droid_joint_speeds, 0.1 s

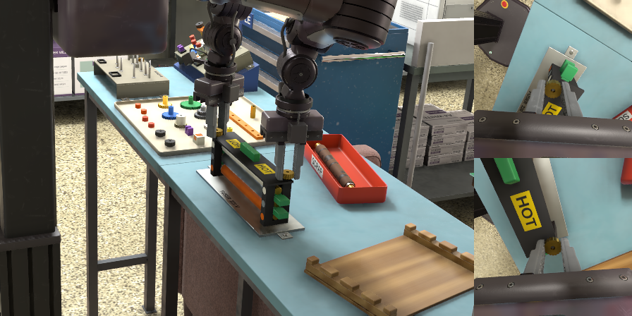R joints 79 38 -106 112 -72 -16 84, 376 -132 112, 0 0 -100, 98 -19 0, 23. L joints 96 31 -127 121 -58 -12 -72, 335 123 112, 0 0 -100, 92 39 0, 23. Torso joints 934. Base. Camera -332 -1357 706, 41 83 -37, 91 -41 6

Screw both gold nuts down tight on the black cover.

[-0.11, 0.03, 0.14, -0.01, -0.09, -0.04, 0.96, 1.00, 0.09, -0.09, -0.09, 0.01, 0.05, 0.03, -0.91, 1.00, -0.003, 0.000, 0.000, 0.00]
